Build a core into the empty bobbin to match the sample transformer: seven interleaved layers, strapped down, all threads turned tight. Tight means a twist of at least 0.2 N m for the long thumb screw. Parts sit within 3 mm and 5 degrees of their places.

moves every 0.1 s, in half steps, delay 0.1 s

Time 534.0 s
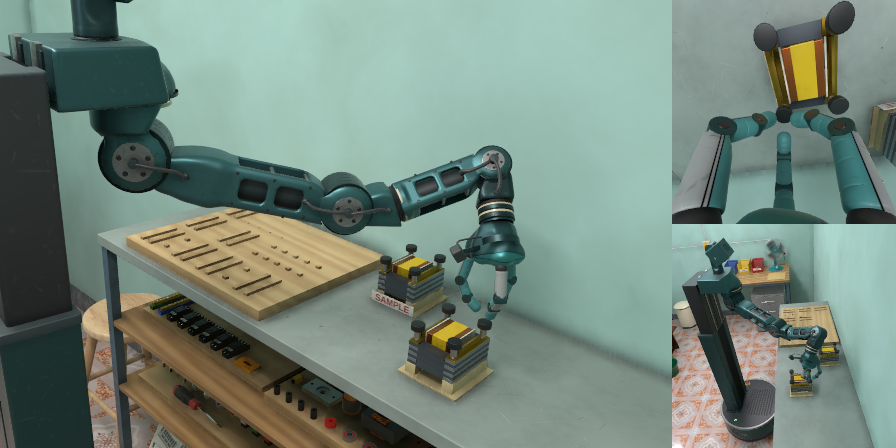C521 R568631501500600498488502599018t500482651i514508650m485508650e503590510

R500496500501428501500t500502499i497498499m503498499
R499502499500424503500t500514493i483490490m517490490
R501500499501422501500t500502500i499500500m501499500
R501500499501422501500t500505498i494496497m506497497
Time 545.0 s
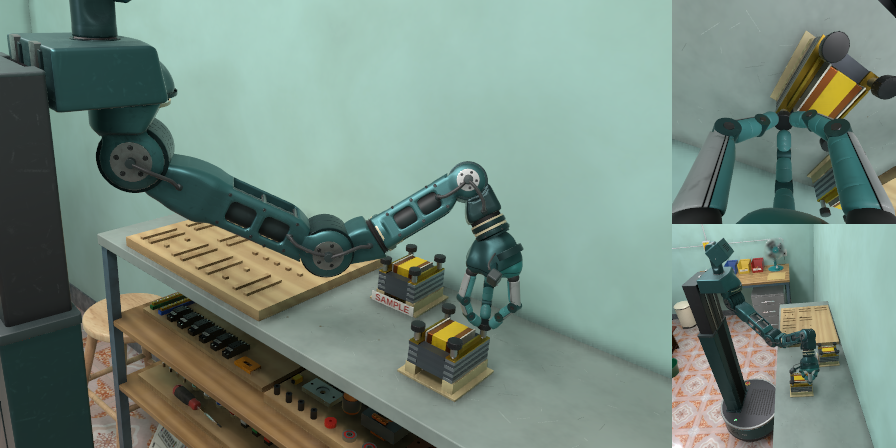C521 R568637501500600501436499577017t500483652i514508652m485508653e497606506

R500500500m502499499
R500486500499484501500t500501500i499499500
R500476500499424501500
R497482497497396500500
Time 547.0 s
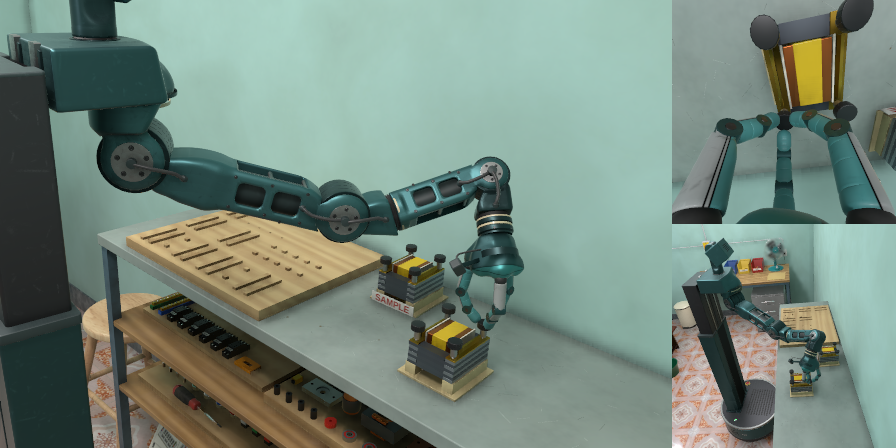C521 R568636501501600500488500599016t500485652i514508653m485509653e502593509

R499486499499446501500
R499480499497440500500m501499499
R499484499500422500500t500501500
R499496499500398500500
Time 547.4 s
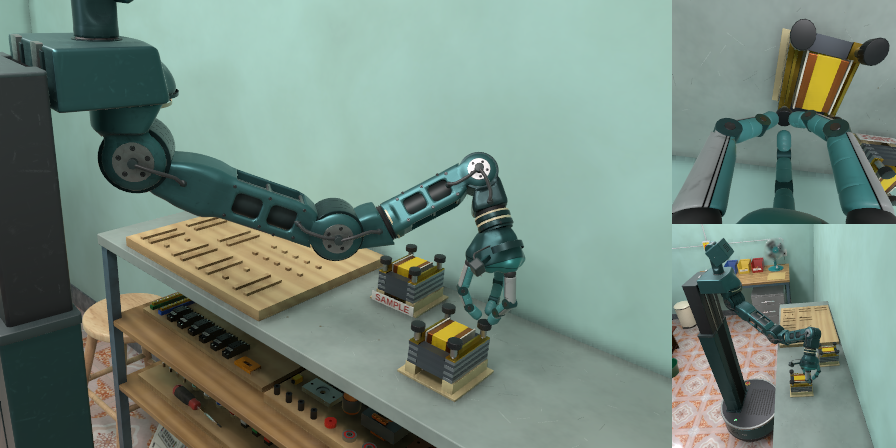C521 R568634501500600500448500585016t500483653i514508653m485508653e500601508

R499514499500386500500
R499530499500388500500
R500526497500460500500
R500512500500552500500
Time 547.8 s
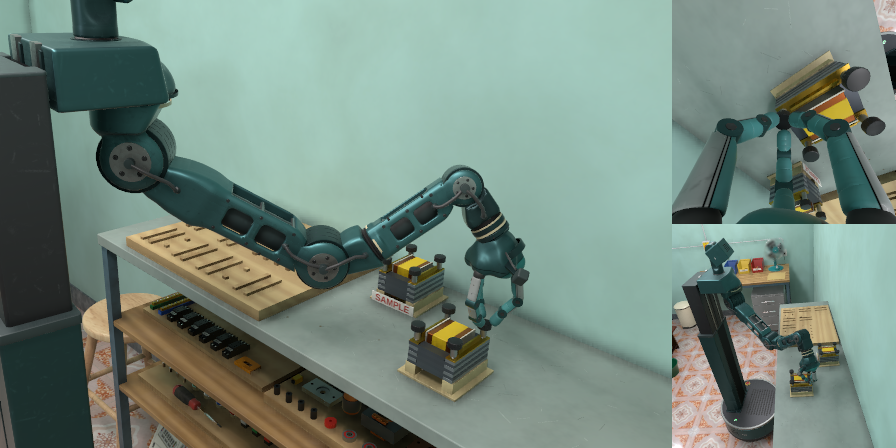C521 R568637501500600500403500526015t500485653i514508653m486508652e495612502

R499510501501606501500t500499500
R501510501501622501500
R500510500499618501500m501499500
R500510500497612503500
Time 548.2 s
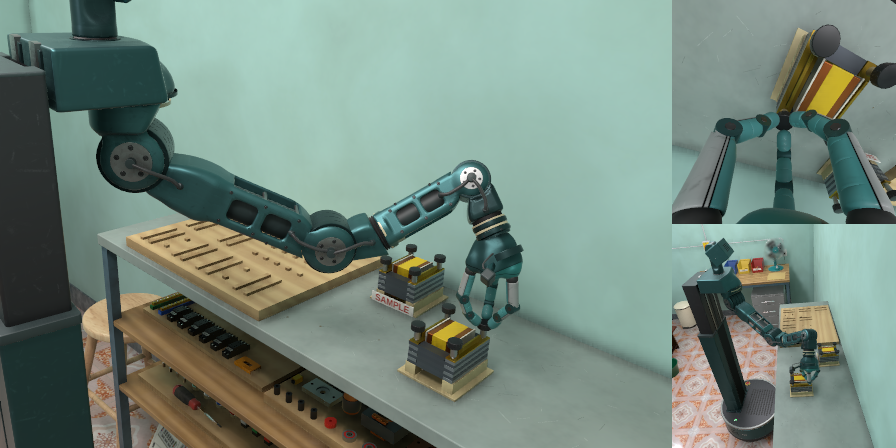C521 R568637501501600502445499584015t500485652i514508653m486508652e497606506

R500502500497564503500
R500488500499484501500
R500476500499422501500
R497482497497396500500
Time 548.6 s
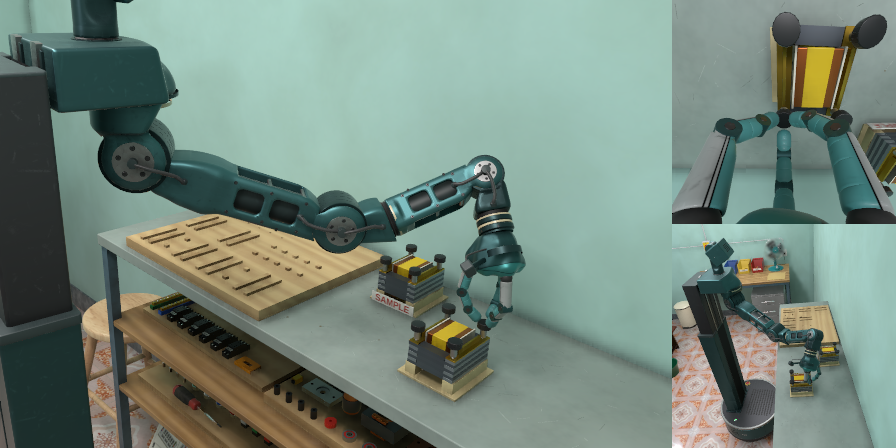C521 R569635501500600501462499593015t500484652i514508653m486508652e501597508

R497494497499386499500
R497518497500382500500
R501530499500402500500
R501524499500488500500
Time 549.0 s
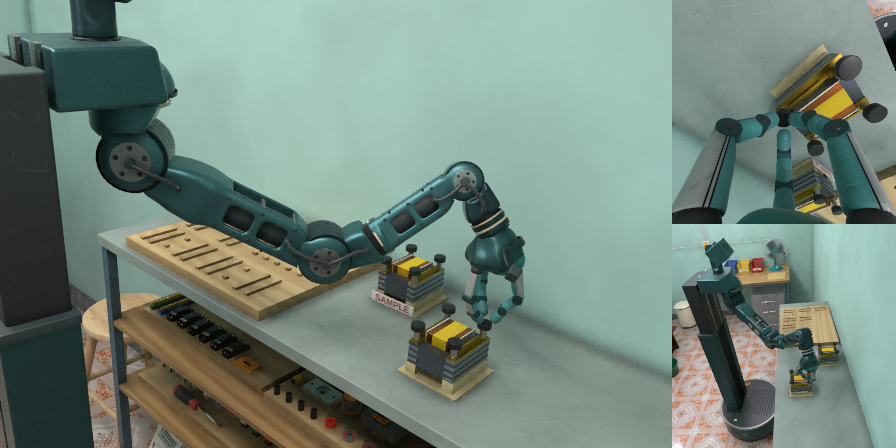C521 R568636501500600500406500535015t500484652i514508653m487508652e496610504

R499512499500574500500m499501501
R500512500501614501500
R503512500500620503500
R501512499499616501500t500501500
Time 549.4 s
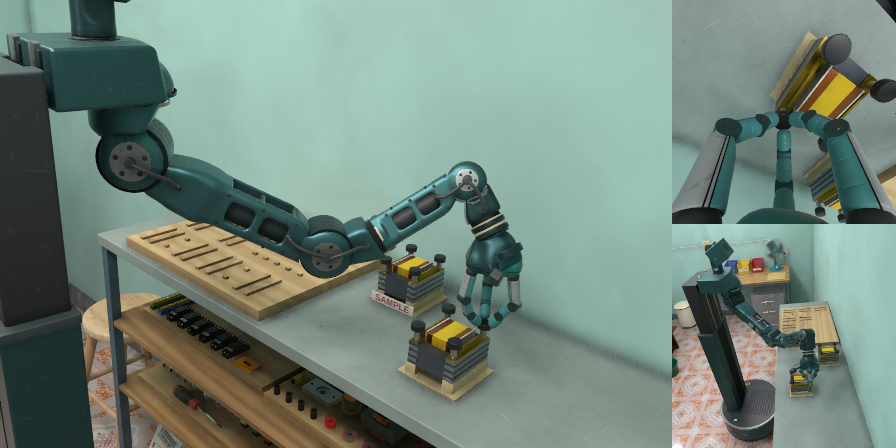C521 R568637501500600502433499574014t500484653i514508653m487507652e496608506

R501510499497606503500
R501498499497540503500m498501502
R501484499496460502500
R500478500497412500500m498501501
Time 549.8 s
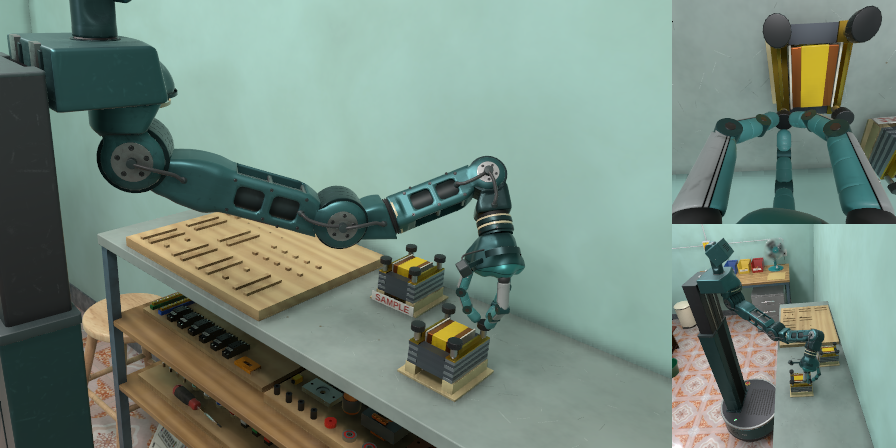C521 R569636501500600501472499596015t500484653i514508653m486508653e502596509

R496484499500392500500m500500499
R494502497500384500500
R498524496500382500500m501499499
R501530499500424500500
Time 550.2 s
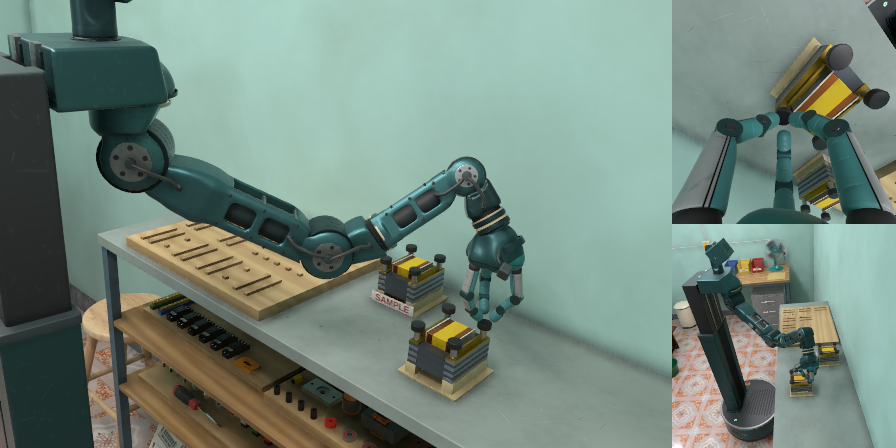C521 R568634501500600500412500547015t500484653i514508653m486508652e497608505

R501518499500516500500
R499510501500590500500t500499500
R500510500500618500500
R500510500500620503500
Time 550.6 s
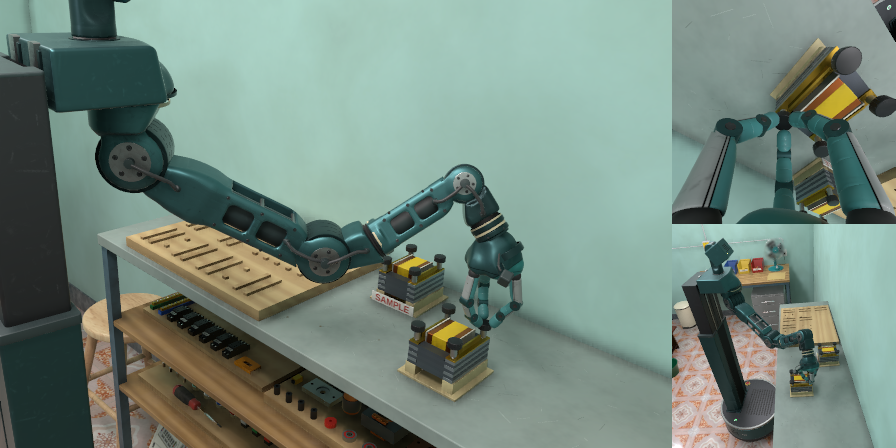C521 R568637501501600501422500563015t500484652i514508653m486508652e495610505

R500510500500614503500m500500501
R501506499499592501500
R500492500496518502500
R500480500496444502500
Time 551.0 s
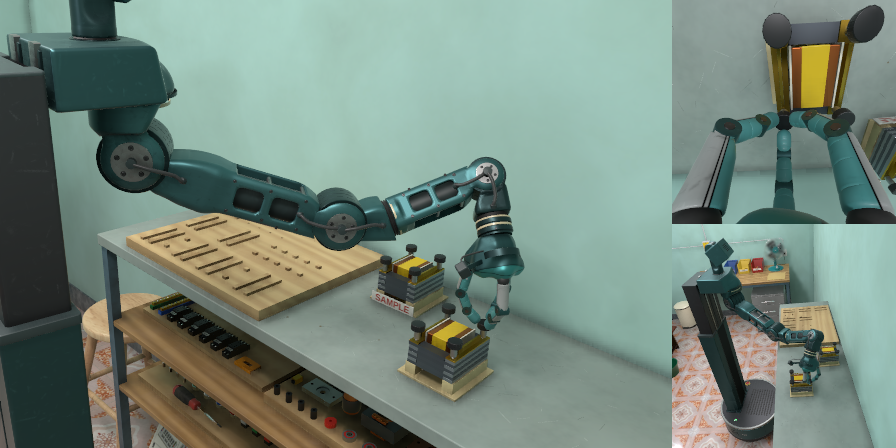C521 R568636501501600501480499598016t500484652i514508653m486508653e501596508

R500480500499402501500
R497488497500388500500
R497508497500382500500
R500528497500384500500
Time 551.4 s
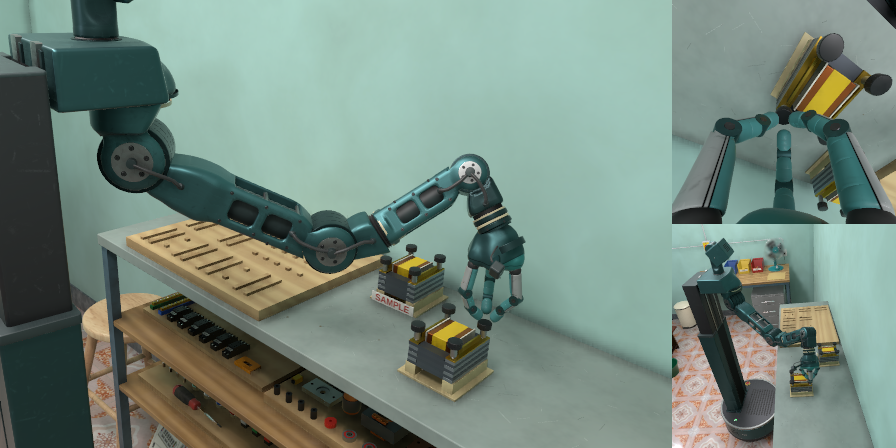C521 R568634501500600500420500560015t500484652i514508653m486508653e497606506

R501528499500450500500
R500514500500546500500
R497510500501604501500
R500510500500618500500t500501500
